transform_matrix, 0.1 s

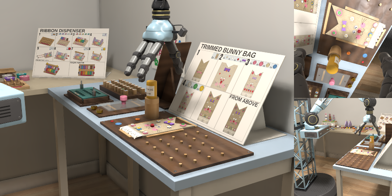R 674 -84 183, 0 -2 -100, -100 -5 0, 152, tips 0 -93 176, 30 124 157, 0 91 178, -30 124 157. Base. Camera -202 -1001 426, 64 72 -26, 75 -66 0
matrix: 0.054 -0.999 0.000 0.674 -0.998 -0.054 -0.016 -0.084 0.016 0.000 -1.000 0.183; gripper: 0.152; thumb: 0.000 -0.093 0.176; index: 0.030 0.124 0.157; middle: 0.000 0.091 0.178; ring: -0.030 0.124 0.157
base: 0.000 0.000 0.000

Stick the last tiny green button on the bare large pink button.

done
